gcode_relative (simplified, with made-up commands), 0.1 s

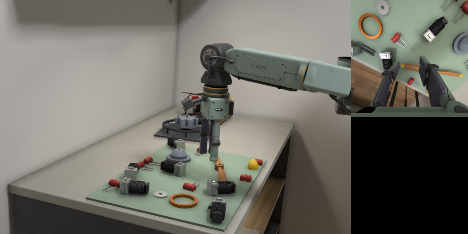R 564 271 95, 1 -1 -100, 55 -84 1, 48. Base. Camera 260 1296 442, 36 -90 -24, -92 -38 5

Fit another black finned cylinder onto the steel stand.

G91 G1 X-6.1 Y20.0 Z-3.3
